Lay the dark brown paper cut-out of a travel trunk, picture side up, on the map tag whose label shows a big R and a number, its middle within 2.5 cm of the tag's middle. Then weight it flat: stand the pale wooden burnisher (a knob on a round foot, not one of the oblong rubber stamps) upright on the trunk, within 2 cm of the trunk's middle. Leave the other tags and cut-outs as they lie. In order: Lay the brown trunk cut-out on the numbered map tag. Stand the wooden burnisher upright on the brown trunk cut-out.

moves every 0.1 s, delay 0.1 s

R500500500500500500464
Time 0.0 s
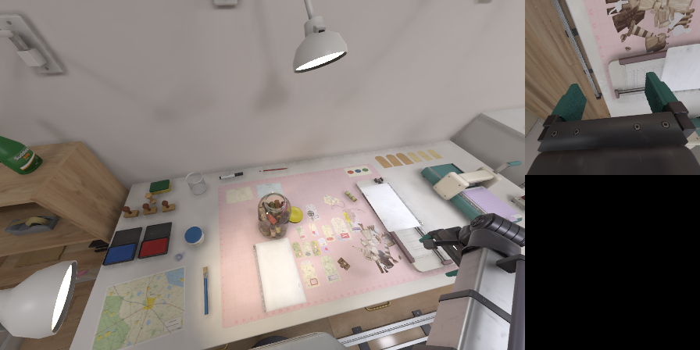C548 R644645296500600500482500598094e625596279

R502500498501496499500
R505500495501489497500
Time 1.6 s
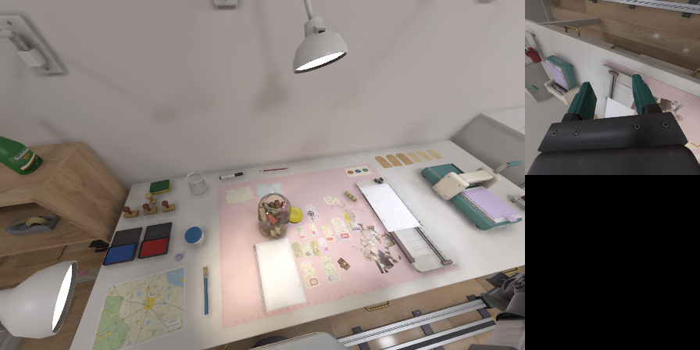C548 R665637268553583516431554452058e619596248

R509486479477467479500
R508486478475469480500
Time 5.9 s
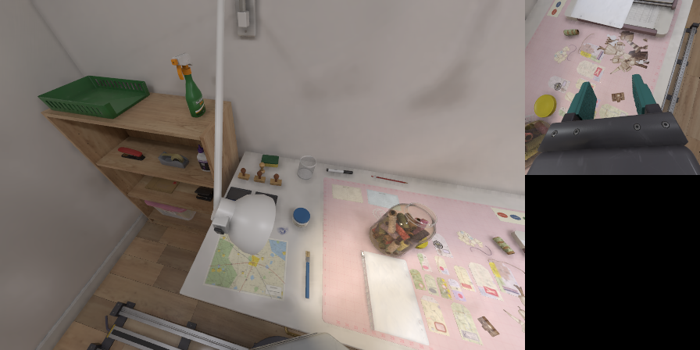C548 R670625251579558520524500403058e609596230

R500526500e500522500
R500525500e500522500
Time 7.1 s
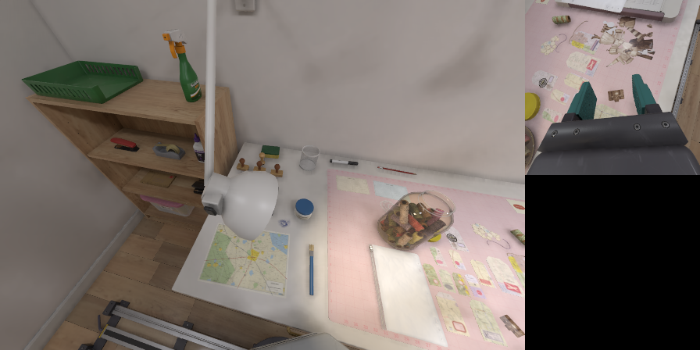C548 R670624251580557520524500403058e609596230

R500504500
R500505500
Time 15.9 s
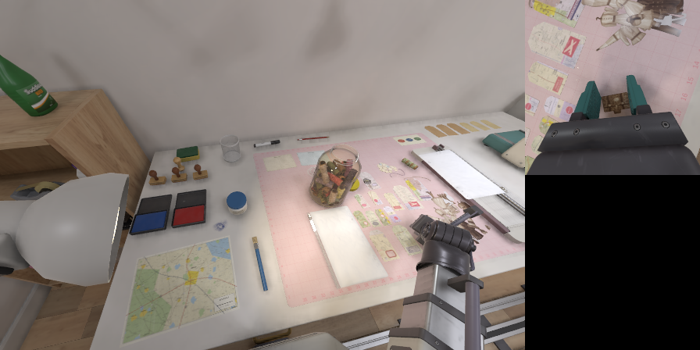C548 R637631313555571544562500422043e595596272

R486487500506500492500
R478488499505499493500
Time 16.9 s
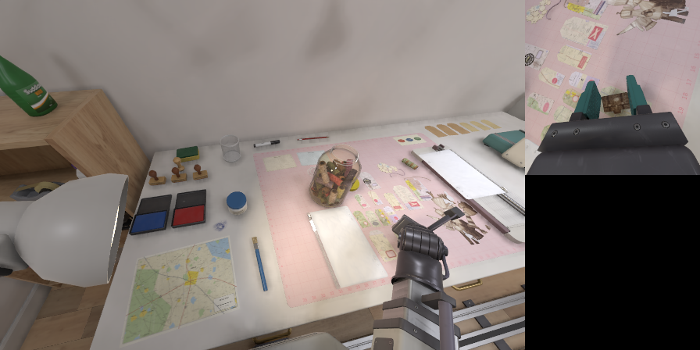C548 R622626312562560550563500423043e578596266

hold
R500502500499500501500
R500504500498500503500
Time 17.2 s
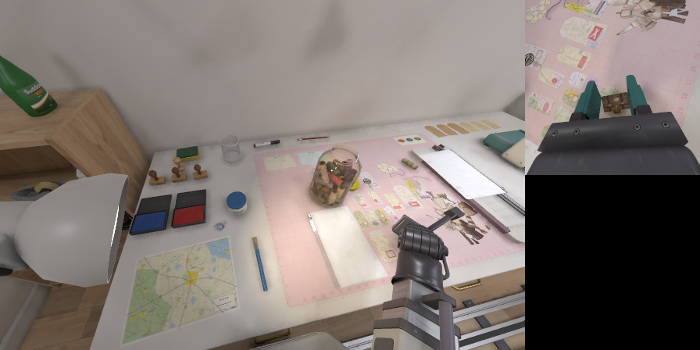C548 R622626312562561550563500423043e578596266

R501507501497500504500
R501509501496500505500
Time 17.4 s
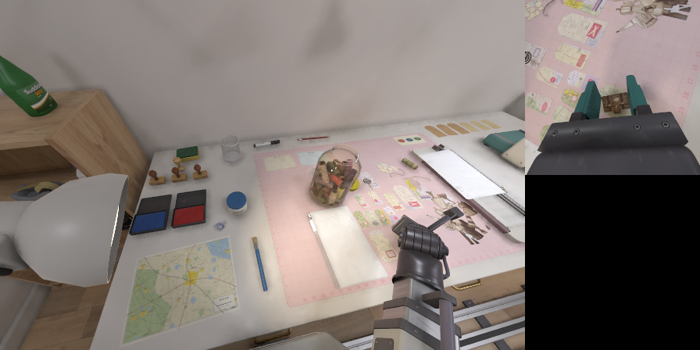C548 R622627312560563549563500423043e578596267

R501508501496500505500
R500507500497500504500
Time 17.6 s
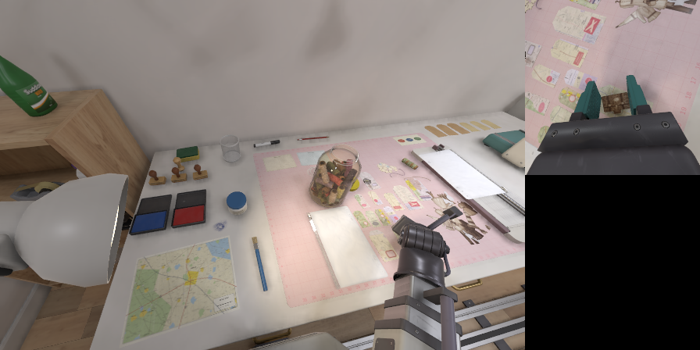C548 R622629312558567547563500423043e580596268

R500505500497500503500
R500503500498500502500
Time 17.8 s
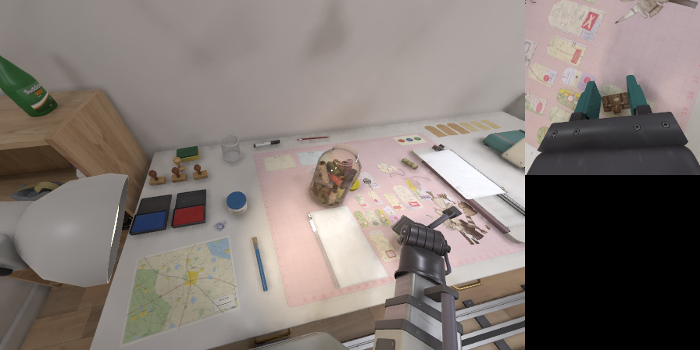C548 R622630312556569546563500423043e581596269

hold
hold
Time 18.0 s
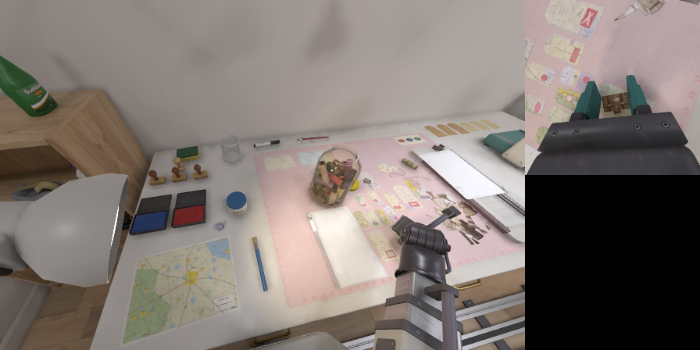C548 R622631312555570545563500423043e581596269

R500500500500500500511
hold
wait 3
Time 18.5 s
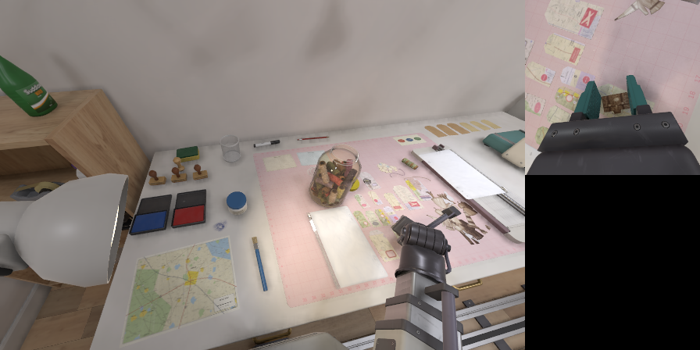C548 R622631312555570545563500423044e581596269

hold
hold
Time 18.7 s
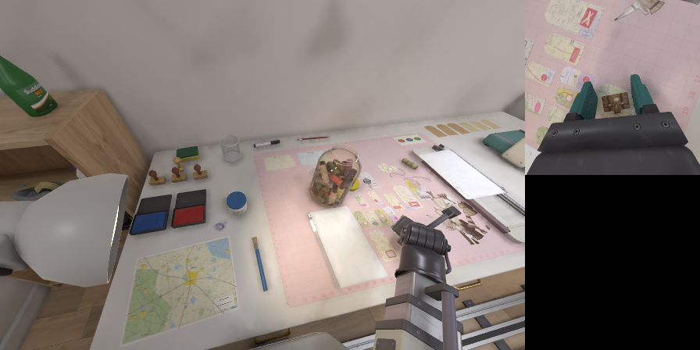C548 R622631312555570545563500423054e581596269

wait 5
R500496500e500495500
R500488500e500487500
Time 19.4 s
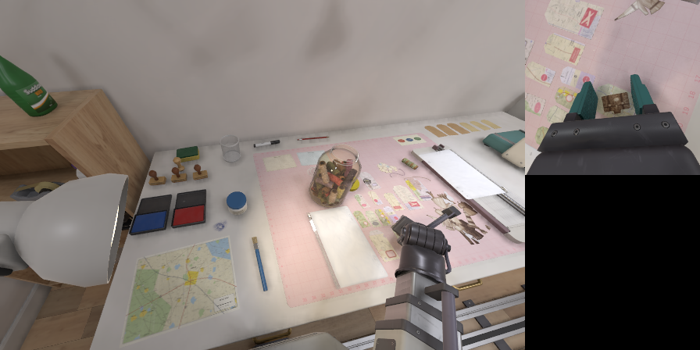C548 R622631312555570545563500423054e581596269

R500479500e500481500
R500474500e499478499
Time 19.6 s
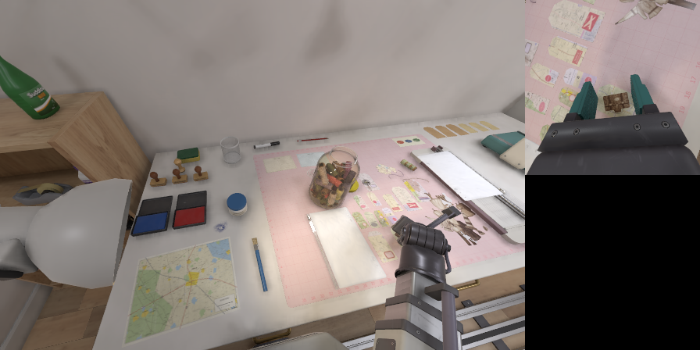C548 R622631312555570545563500423054e581598269

R500473500e499477499
R500476500e500477500
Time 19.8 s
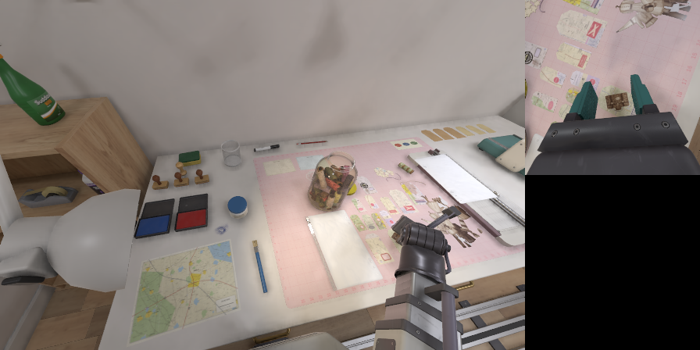C548 R622630312555570545563500423054e581598269

R500483500e501482501
hold
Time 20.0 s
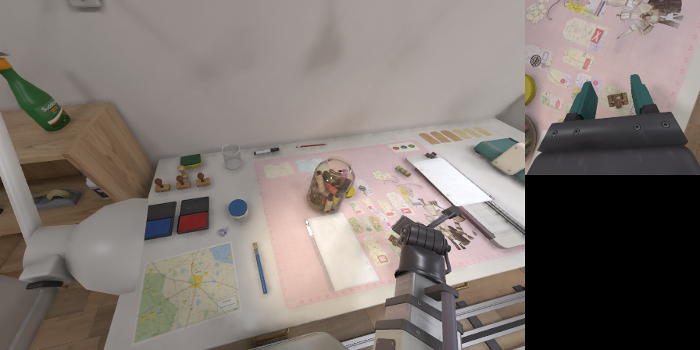C548 R622631312555570545563500423054e581598269

hold
hold
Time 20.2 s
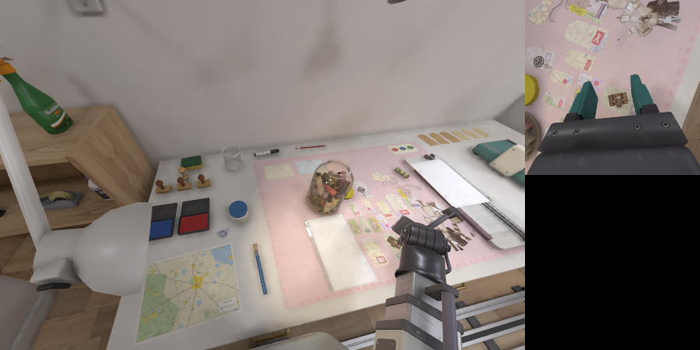C548 R622631312555570545563500423054e581596269

hold
hold
B497500500
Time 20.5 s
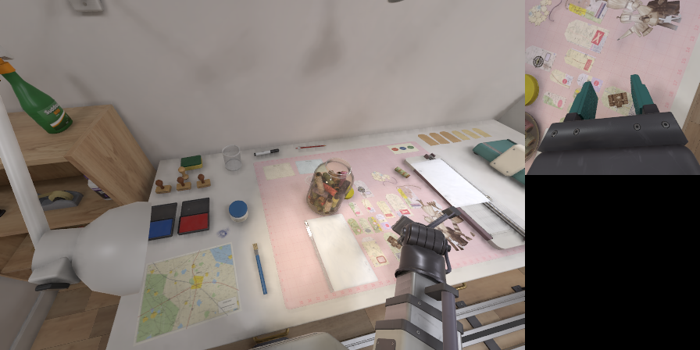C548 R622631312555570545563500423054e581596269

B490500500
B479500500
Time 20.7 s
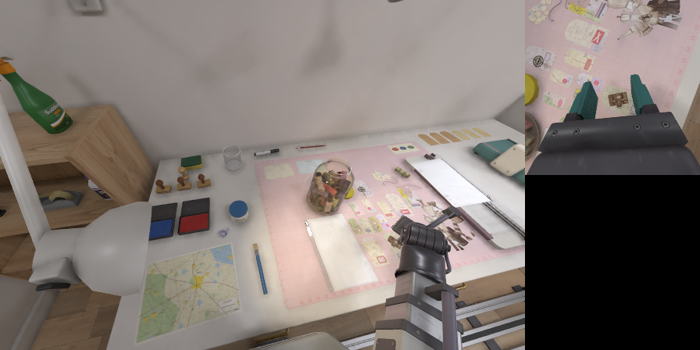C548 R622631312555570545563500423054e582596269

B468500500
R499499500 B458500500
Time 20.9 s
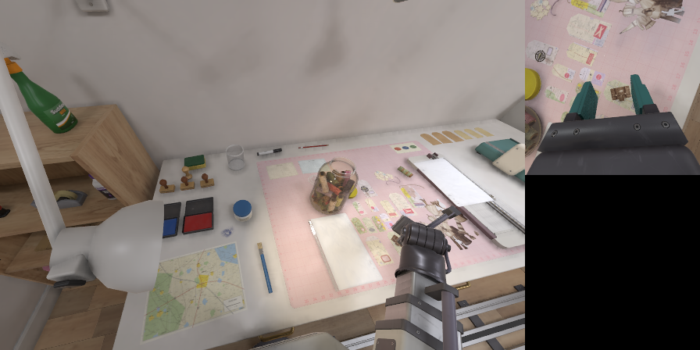C548 R622631312555570545563500423054e583596270

B450499500
B443499500
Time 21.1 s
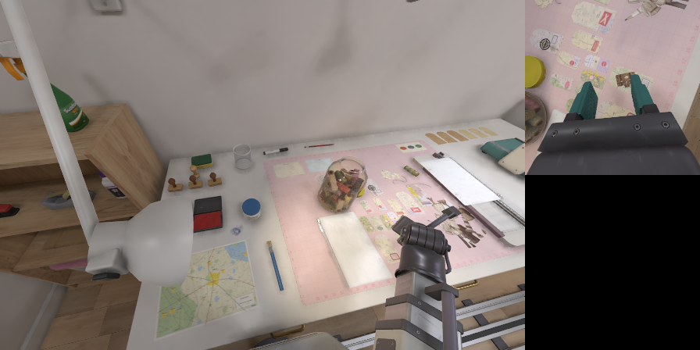C548 R622631312555570545563500423054e584596270

B438500500
B434500500
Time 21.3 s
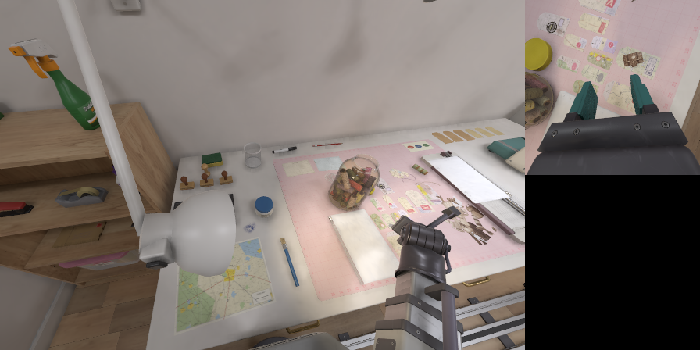C548 R622631312555570545563500423054e584596270

B433500500
B433500500
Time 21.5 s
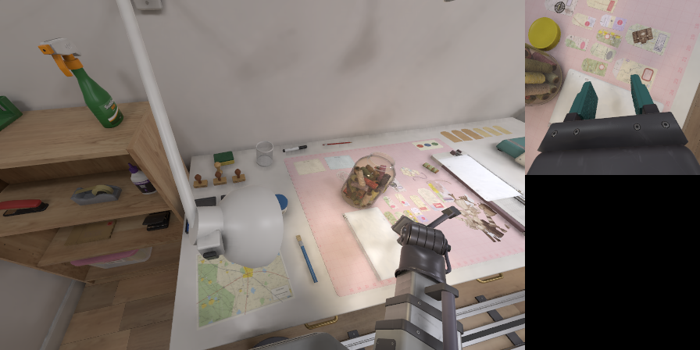C548 R622631312555570545563500423054e585596270

B434500500
B435500500
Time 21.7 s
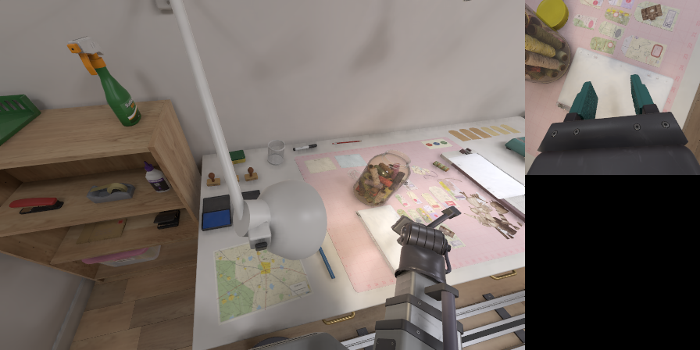C548 R622631312555570545563500423054e585596270

B440499500
B448499499
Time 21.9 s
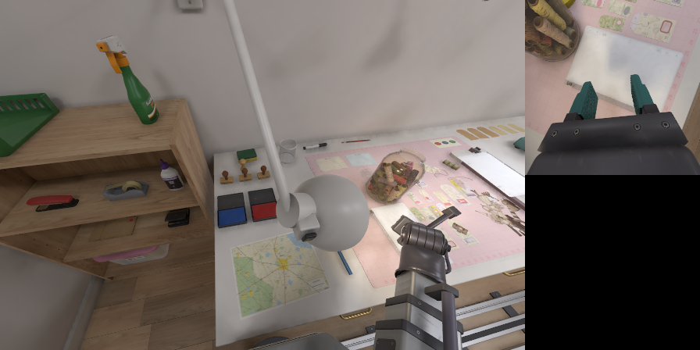C548 R622630312555570545563500423054e585596270

B455500499
B464500500
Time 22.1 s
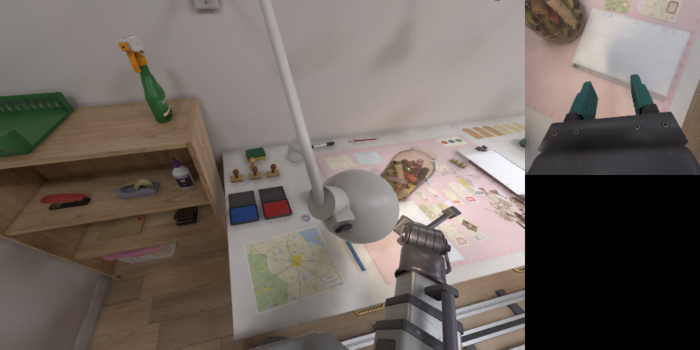C548 R622630312555570545563500423054e584596270

B473500500
B484500500
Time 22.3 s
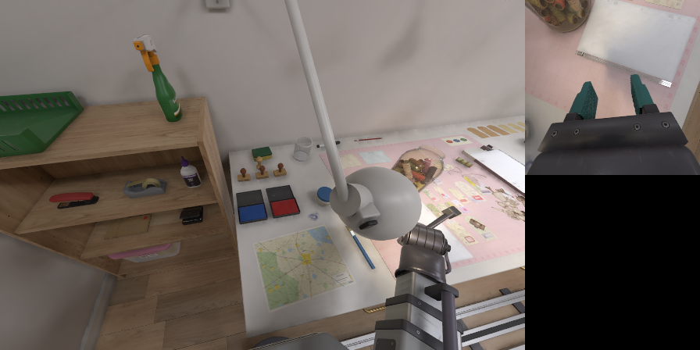C548 R622630312555570545563500423054e583596270

hold
hold
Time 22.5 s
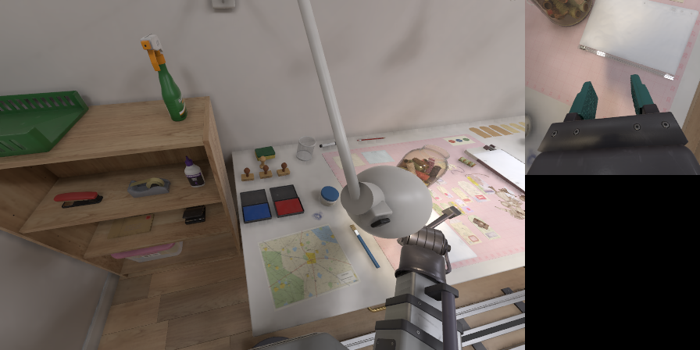C548 R622631312555570545563500423054e582596269

hold
hold
